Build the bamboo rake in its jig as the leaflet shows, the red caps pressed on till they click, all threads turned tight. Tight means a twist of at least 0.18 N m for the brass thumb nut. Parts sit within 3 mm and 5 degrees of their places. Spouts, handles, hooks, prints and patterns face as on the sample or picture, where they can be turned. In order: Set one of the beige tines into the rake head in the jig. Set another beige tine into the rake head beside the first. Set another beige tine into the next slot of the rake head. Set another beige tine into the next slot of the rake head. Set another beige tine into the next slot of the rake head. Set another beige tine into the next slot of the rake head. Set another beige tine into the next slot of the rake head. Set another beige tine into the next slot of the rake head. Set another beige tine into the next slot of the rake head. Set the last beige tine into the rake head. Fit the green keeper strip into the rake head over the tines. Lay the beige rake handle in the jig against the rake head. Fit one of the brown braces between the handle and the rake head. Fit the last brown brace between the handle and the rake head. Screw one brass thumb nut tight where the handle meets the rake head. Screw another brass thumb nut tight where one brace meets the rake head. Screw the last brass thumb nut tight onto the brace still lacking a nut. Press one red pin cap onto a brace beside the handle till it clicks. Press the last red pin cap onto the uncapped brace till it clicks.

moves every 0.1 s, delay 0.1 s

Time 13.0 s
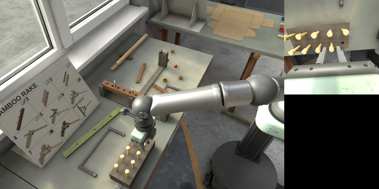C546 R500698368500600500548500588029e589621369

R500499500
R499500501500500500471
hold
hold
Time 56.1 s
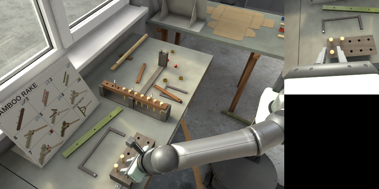C546 R484688340448580529548500587030e602634344

R500521500
R500518500
R500511500
hold
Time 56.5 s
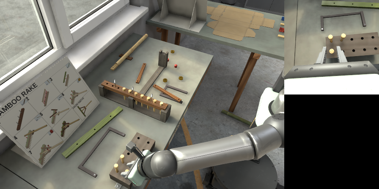C546 R484696340447580529548500587030e602637343

hold
R500499500500500501470
hold
hold
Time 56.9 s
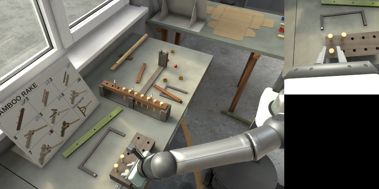C546 R484697340447580529548500587015e602638343

hold
hold
hold
R500489500
R500476500
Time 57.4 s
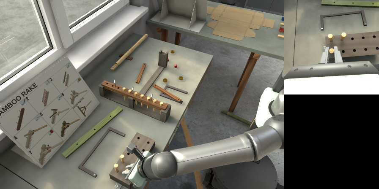C546 R484697340447580529548500587014e602638343

R500465501
R499461505
R497460516
R494464529
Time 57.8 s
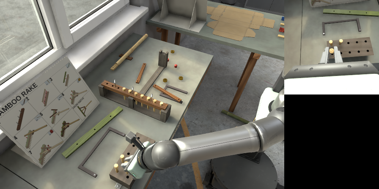C546 R483681341447580529548501588014e603631345

R492478540e497482512
R491491547e496486512
R490497550e494487514
R490499551e491489516
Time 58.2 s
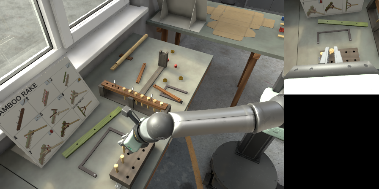C546 R480673360447580529548500587014e602622350

R490500550e490490518
R491501551e489490520
R491500551e488492521
R490500550e487494523
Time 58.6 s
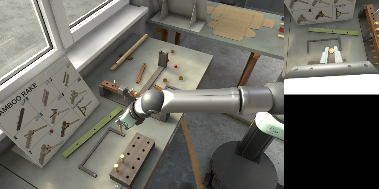C546 R476673382447580529548501587014e597618358

R490500550e486495525
R490500550e486496526
R490500551e486497528
R490500550e486499529
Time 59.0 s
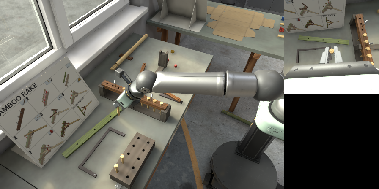C546 R472673402447580529548500587014e592615369

R491500550e486501530
R491500550e485503531
R490500551
R491501550
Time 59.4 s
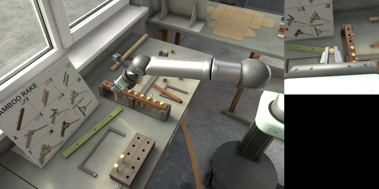C546 R467673427447580529549500587014e585616383

R495503548
R500505544
R504506534
R506506523
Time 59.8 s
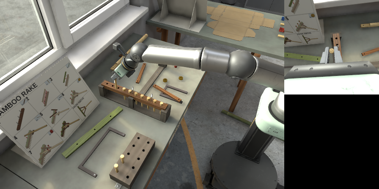C546 R466675448447580529548500587014e581618397

R504504511
R502502503
hold
hold
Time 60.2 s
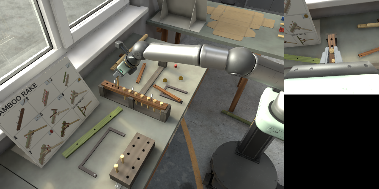C546 R468676452447580529548501587014e581616400

R500506500
R500513500500500499500
R500518500
R500520500
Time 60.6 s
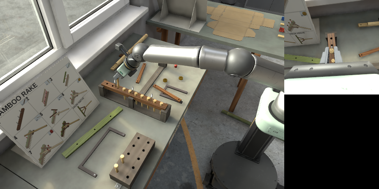C546 R468680452448580529548500587014e580618399

R500527500
R500533500
R500529500
R500520500500500500511
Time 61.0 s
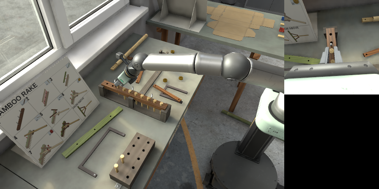C546 R467690452448580529548500587014e579622399

R501511500
hold
R500499500
hold
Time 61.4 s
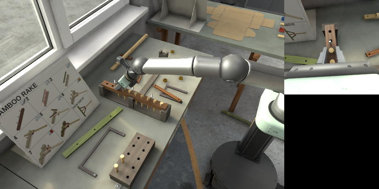C546 R468696452448580529548500588025e578624399

hold
hold
R500489498500500501500
R501480492500500501505
R503483475501500501500e508490478
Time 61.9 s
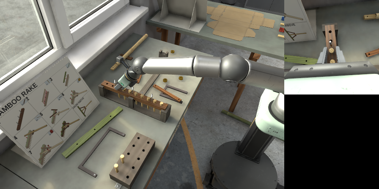C546 R467694452447580529548500587025e578623399

R504494458501500501500e510494465
R506498449501500501500e512495461
R507498449501500502500e513496462
R506499448e514499463
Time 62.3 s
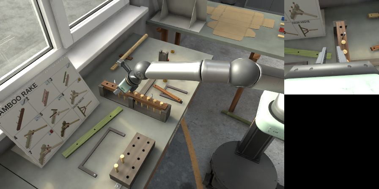C546 R469690439446579530548500588030e582619386

R506499448501500501500
R506499449501500502500
R506500448501500502500
R506499449501500501500
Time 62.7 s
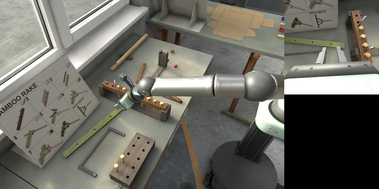C546 R472689413443577531548500588030e589619370

R506499448501500501500
R506499448501500502500
R506500448501500502500
R506499448
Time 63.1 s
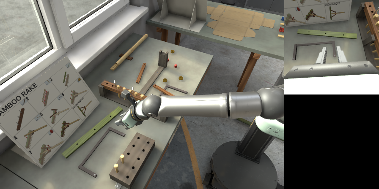C546 R475689390442575532548500588030e596623357

R506499449501500501500
R506499450501500502500
R505500453501500502500e512519481
R504500464
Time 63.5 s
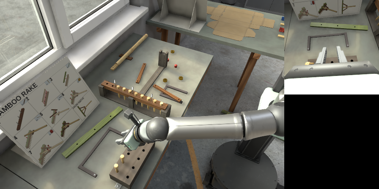C546 R477688367440573533548500588030e602629346

R503500475
R501499488
hold
hold
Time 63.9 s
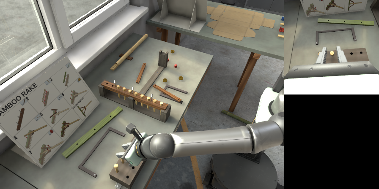C546 R479688355439572533548500588030e604634343

hold
R500509500
R500519500
R500522500
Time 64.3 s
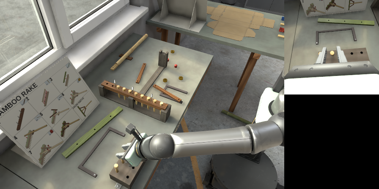C546 R478689355439572533548500588030e603635343

R500518500
R500510500
R500503500
hold
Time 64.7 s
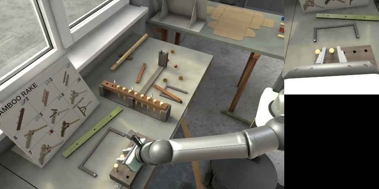C546 R478697355439572533548500588030e603639342

R500500500500500500470
hold
R500500500
hold
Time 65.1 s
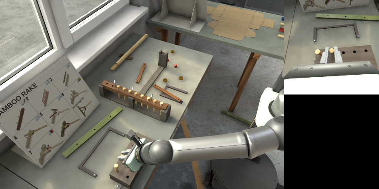C546 R478697355439572533548500588014e603639342

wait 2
R500488500
R499475501
R499464506
R497463515
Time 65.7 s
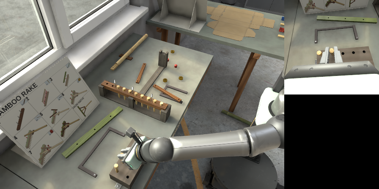C546 R478692355439572533548500588014e603636342

R493473531
R488487545
R486494552e488490519
R487495553
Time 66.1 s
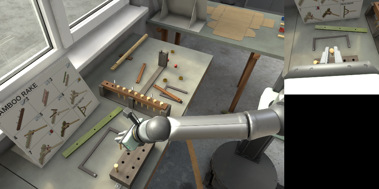C546 R475680368439572533548500588014e601627348

R488495553
R488495553
R487495552
R487495552
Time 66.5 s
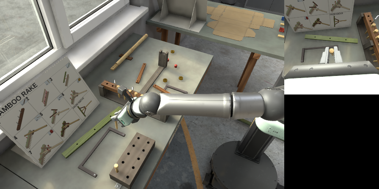C546 R470678392439572533548500588014e594623359

R487495553
R488495553
R487495552
R487495552
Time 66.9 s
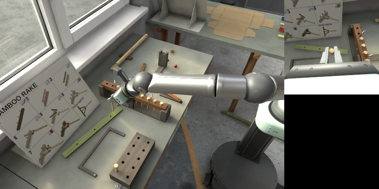C546 R464676415439572533548500588014e587620374

R487496553
R489496552
R492498551
R496501548
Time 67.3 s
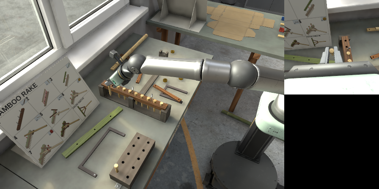C546 R459674438440572533548500587014e580622391

R502505538e496502521
R506506525e499499509
R505503512
R502501504
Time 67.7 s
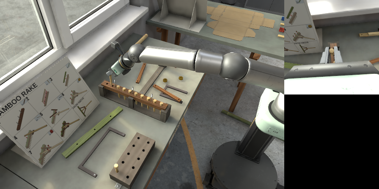C546 R459675455439572533548500588014e578623401

hold
hold
R499506499
R499513499500500499500
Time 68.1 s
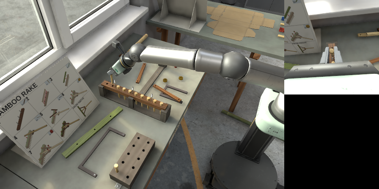C546 R460676456439572533548500588014e578623401

R499518500
R500521500
R500527500
R500531500
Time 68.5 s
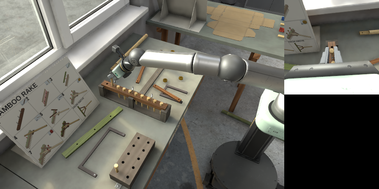C546 R459683456440573533548500588014e577626402

R500528500
R500520500500500500511
R500510500
hold
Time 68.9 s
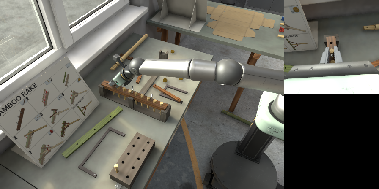C546 R459694456440573533548500588019e575630401

hold
hold
hold
hold
R500488500
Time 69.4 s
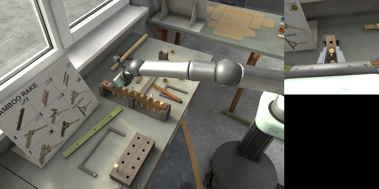C546 R459695456440573533548500588025e575631401

R500475499500500501505
R501462494
R502457486501500501500
R504464471501500502500
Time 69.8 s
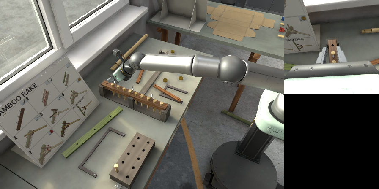C546 R460683454439572533548500588030e577626401

R506478458501500502500
R506493450501500502500
R506502449501500502500e512501458
R507507448501500501500e512506458
